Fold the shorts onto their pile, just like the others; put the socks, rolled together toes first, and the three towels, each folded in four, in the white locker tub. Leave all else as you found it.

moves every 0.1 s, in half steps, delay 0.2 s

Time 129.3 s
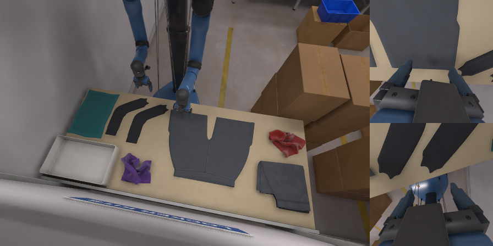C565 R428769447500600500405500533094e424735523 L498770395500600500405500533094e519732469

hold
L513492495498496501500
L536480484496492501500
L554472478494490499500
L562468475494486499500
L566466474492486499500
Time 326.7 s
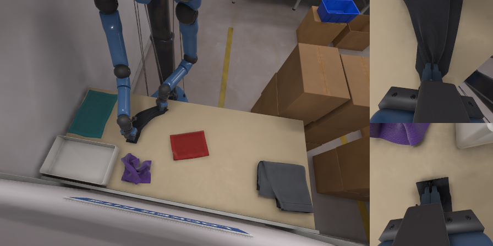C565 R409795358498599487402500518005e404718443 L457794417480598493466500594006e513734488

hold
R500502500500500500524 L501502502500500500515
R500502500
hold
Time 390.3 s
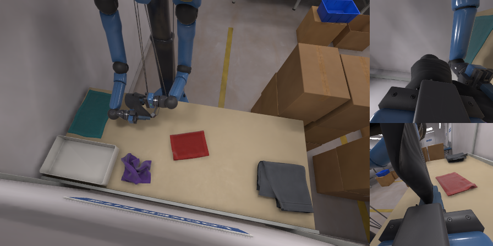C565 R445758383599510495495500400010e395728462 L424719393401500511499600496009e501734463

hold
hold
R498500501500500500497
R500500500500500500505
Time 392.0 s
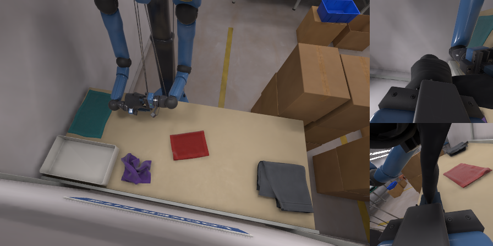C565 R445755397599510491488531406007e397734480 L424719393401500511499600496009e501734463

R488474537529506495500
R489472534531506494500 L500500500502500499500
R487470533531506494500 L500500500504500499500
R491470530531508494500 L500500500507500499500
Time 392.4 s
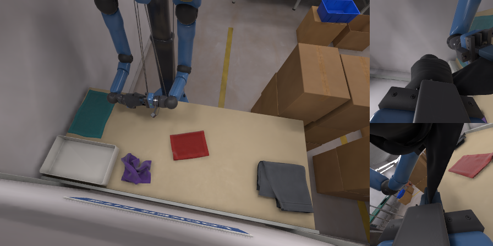C565 R442750406599509488485552416007e398735491 L424719393401500511499600496009e501734463

R492470529531508494500 L500500500512500499500
R493468526531506494500 L500502500513500497500
R496468524531506494500 L500502500512500499500
R499470521531506494500 L500502500512500499500
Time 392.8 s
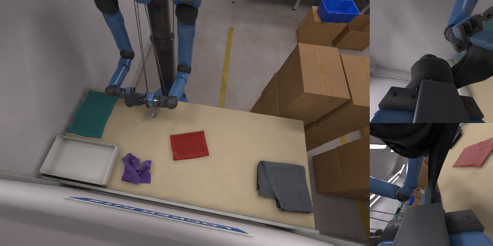C565 R440743412598508484483571432007e399735500 L424719393401500512500600503009e501734463

R500470520531506494500 L500502500512500499500
R499468518532506493500 L500504500512500499500
R500466516532508493500 L502504499514500499500
R500466510532508493500 L502504499514500499500
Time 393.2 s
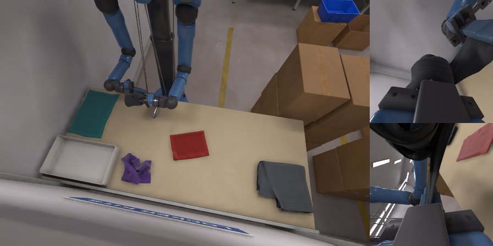C565 R439736417598508482484586452007e401735505 L424719393401500512501599512009e501734463

R499468508531506491500 L500506500512500499500
R499468506531506491500 L500508500512500499500
R500466503534508491500 L500508500513500497500
R498468501534506491500 L502506499513500497500
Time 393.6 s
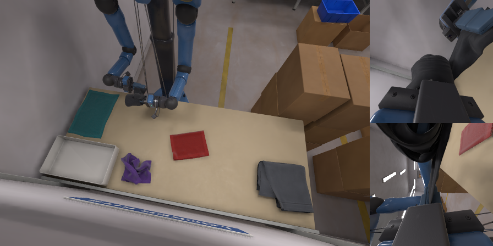C565 R439729420597507478487596475007e402734509 L424721393401500512502597522009e501734463

R499470498532504493500 L502506499513500497500
R498470494532504493500 L500508500513500497500
R498470491533502494500 L500510500513500500500
R496472488533500494500 L502510499513500500500
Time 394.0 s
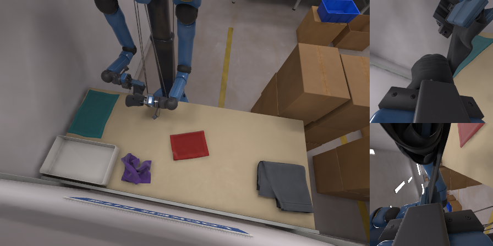C565 R439722420597507476493600501007e402734509 L424722393401500512504594533009e501734463

R496472485533500494500 L502510499513500497500
R496474482533502494500 L502510499513500497500
R498478481535502496500 L500510500513500497500
R496480478535500496500 L500510500513500497500
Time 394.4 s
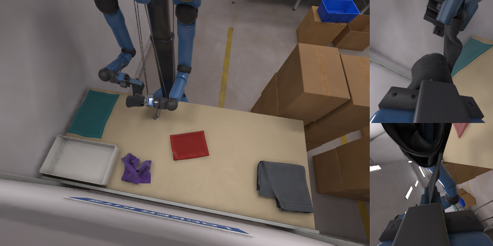C565 R438716417597509477498596527007e401735504 L424724393401500511505591542009e501734464

R496482478532500495500 L500512500512500499500
R497490487519502498500 L502508499507500499500
hold
R498496501500500500500 L501502502
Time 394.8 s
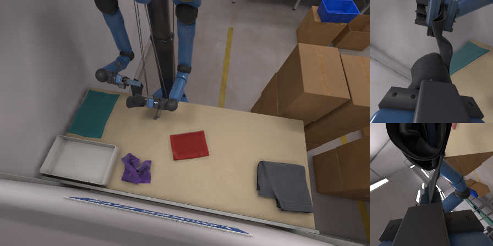C565 R438711413597511480501586552007e399735496 L424726393401500511506586551009e501734464

hold
hold
R499500498
R498498494506502501500 L502504499502500499500
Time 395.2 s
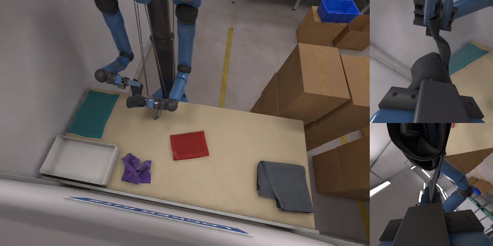C565 R437711412597511480502584554007e398735495 L424726393401500511506585552009e501734464

R496492485519502498500 L502508499507500499500
R496488475530502497500 L501512502512500499500
R495490471533502497500 L501514502513500497500
R495494471533502497500 L500514500513500497500
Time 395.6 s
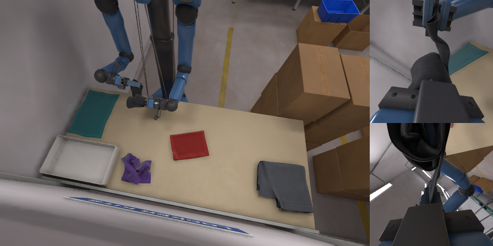C565 R437710411597511480503580560007e398735494 L424727393401499511506584555009e501734464

R494496469535502496500 L500514500513502497500
R494496469536502497500 L501514502513502497500
R494500469534502499500 L501514502513500497500
R495502468533504497500 L501514502513500497500
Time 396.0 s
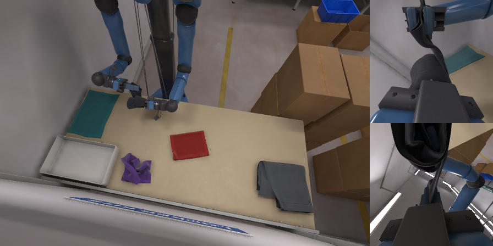C565 R436709404598513482506561579007e396735485 L424729393401500511507577563009e501734464

R495504468533504497500 L502514503513500497500
R495508471533504500500 L502514503512500499500
R495510471533504500500 L501516502514502499500
R494512469533502497500 L501514502514502499500
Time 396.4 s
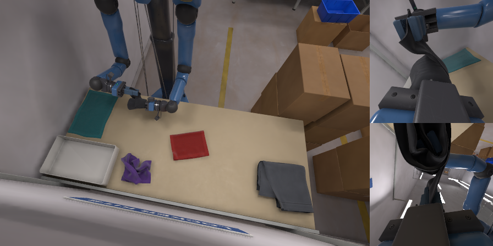C565 R435710397598515484509538592007e394733478 L424732393401500511508570571009e502735464

R494514469532502495500 L502514503512500499500
R493516472532502495500 L502514503513500497500
R495516474533502497500 L501514504513502497500
R494518477533502497500 L501514504512502499500
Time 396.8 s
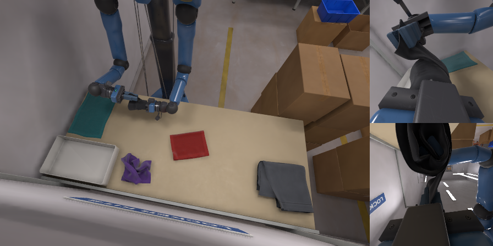C565 R434713390598516486512513599007e393732471 L424734393401499511508562578009e502735464

R494520477532502495500 L501512504512502499500
R494522477532502495500 L501512504513502497500
R496522478532502495500 L502512506513500497500
R495524481530502497500 L502512506512500499500
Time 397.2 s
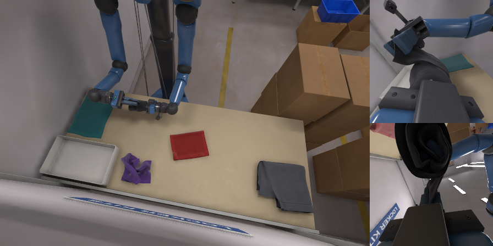C565 R434718385598515489513486598007e392730467 L424736393401499511509554584009e501734464

R495524484530500497500 L502510506512502499500
R495524484530500497500 L501508504512502499500
R495524484530500497500 L501508504512502499500
R496524485530500497500 L501508504512502499500
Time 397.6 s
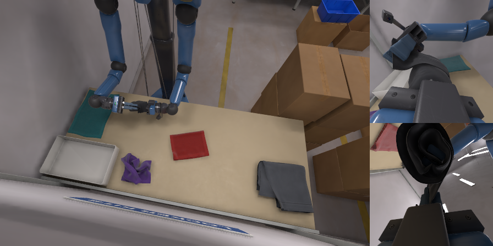C565 R433723381599514492512462592007e391728463 L424738393401499511509545589009e502734464

R497526490530500499500 L502508506512502499500
R495526491530500499500 L502506506512502499500
R497524492529500498500 L502504506512502499500
R497524492529502498500 L502504506512502499500
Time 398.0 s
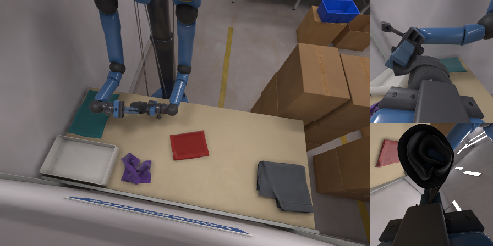C565 R432729378599512495511441580007e391727459 L424740392401500511510537593009e501734464

R496524495529500498500 L502504506512502499500
R495524497527500499500 L502502506510502500500
R496522498527500499500 L501502504510502500500
R497522500528500501500 L501500504510502500500
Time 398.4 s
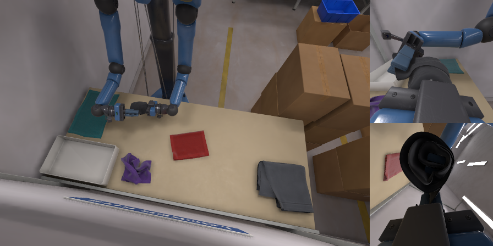C565 R432734377599511498510424564007e390726456 L424741393401500511511527596009e501734463

R497520500528500501500 L501498507510500500500
R497518500523500500500 L502498506507500499500
R497512500510500500505 L502498506503502500500
hold
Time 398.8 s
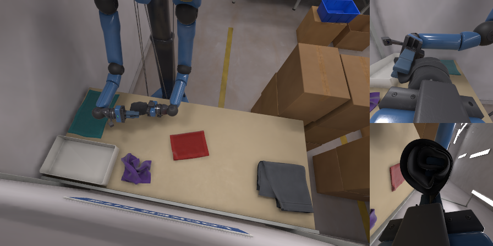C565 R432739377599510500509412546008e390725455 L424741393401500511510519598009e501734464

R497502500500500500500 L501496504
hold
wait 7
R500500503
R499498506498498501512
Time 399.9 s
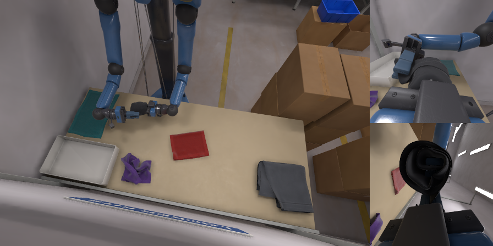C565 R432740377600510500509409541008e390725454 L424741393401500511511517598009e501734464

R499498506
R498500504
hold
hold
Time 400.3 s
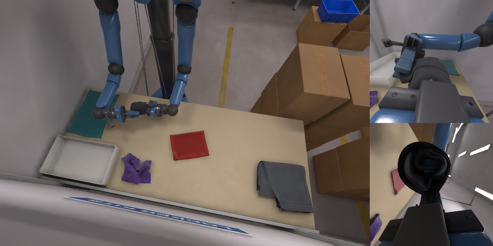C565 R432739378599510501509409541011e390725455 L424741393401500511511517598009e501734464

hold
R501500502500500500508
hold
hold
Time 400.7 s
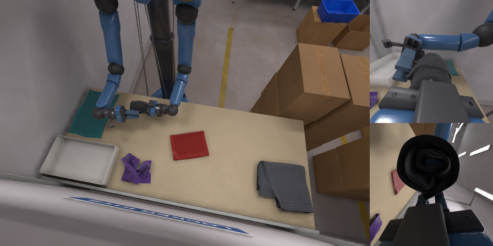C565 R432739378599510501509409541026e390725455 L424741393401500511511518598009e501734464

hold
R497498500 L500500500502500499500
R485498497498504501500
R471498495498506501503
R465498494498506501500
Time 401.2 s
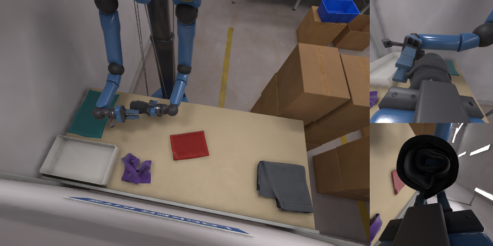C565 R431739378599510501509409541028e390725455 L424741393401500511511517598009e501734464

R464496493498508501504
R466496496498508501500
R470496501498508501505
R474496503491506507500 L500502500502500499500
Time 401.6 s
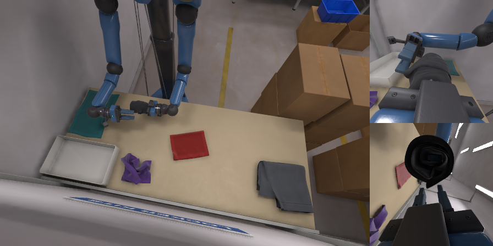C565 R423738376599511495512410542032e387725456 L424741393401500511511517598009e501734464

R478496504483506514505 L500504500503500498500
R479494506480506516500 L498506501503500495500
R479494509478506517505 L498508501503500495500
R479494509475506517500 L499508498503500495500
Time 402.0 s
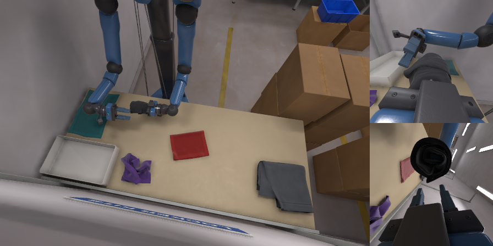C565 R418738377598518488521415549042e386726459 L424742393401501511511516598009e501734464

R481492508475506517506 L499510498505500493500
R483492508476506518500 L499510498505500493500
R486492508475506520505 L499510498505500493500
R488494507475506520500 L500510500504498492500
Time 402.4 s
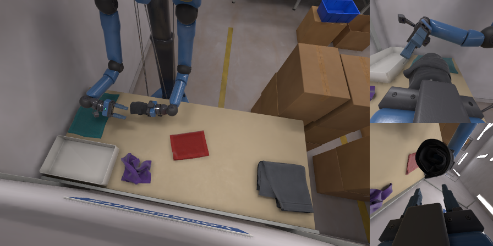C565 R413736379594528479535429562053e386729464 L423744393401506511512512599009e501734463

R492496506475504520505 L500510500504498492500
R496500508478500520500 L499510498505500493500
R499504508483494524504 L499512498507500492500
R499506508485490527500 L499512498507500492500
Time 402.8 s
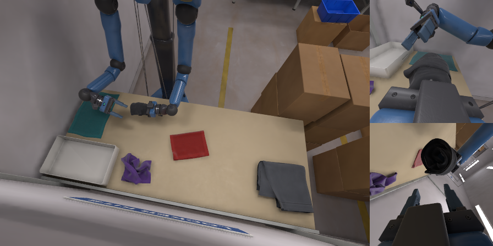C565 R411735380588537470547449572062e388731470 L423747392401511511512508599009e501734463

R499506511487488528504 L499512498504500492500
R500508513488488527500 L499512498504500492500
R501508514488488527504 L499510498507500492500
R500508516488488527500 L499510498507500492500
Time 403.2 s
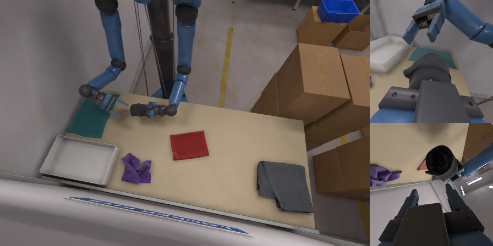C565 R410737382581551471549468581070e389731471 L423749392402516512512504599009e501734463

R500510516489486529504 L499512498505498491500
R502512516491488527500 L499512498505498491500
R501512517490488526504 L500512500505500493500
R501512517488488524500 L500512500505500493500
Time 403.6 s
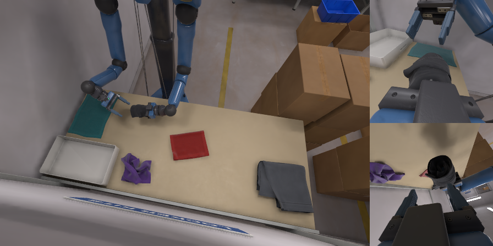C565 R411739386571565474546486588078e391731471 L422752392403522512511498599009e501734462

R504512518490488523503 L499510498505500493500
R502512519491490525500 L499510498505500493500
R501514517490490523503 L500510500505500493500
R502514516490490523500 L500508500505500493500
